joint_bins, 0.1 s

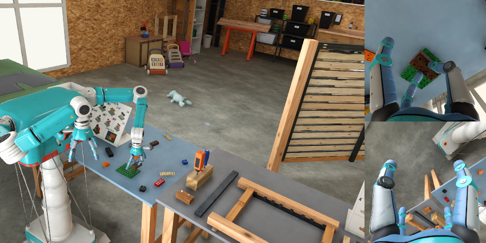R joints 96 45 -52 87 102 -115 -23, 458 -155 422, 0 0 -100, 0 100 0, 126, tips 0 -73 123, 72 0 123, 0 72 123, -72 0 123. L joints 74 69 -95 114 -100 63 56, 398 308 71, 0 1 -100, 99 -10 0, 18, tips 0 17 123, 76 0 121, 0 -15 123, -85 0 118. Torso joints 432. Base. Camera 1265 -875 1129, -39 80 -45, 87 48 10

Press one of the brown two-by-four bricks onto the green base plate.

128 128 128 128 128 128 128 255 128 128 128 128 128 128 128 128 128 128 128 128 126 124 128 128 124 128 135 7 128 128 128 128 128 128 128 128 128 128 128 128 128 128 128 128
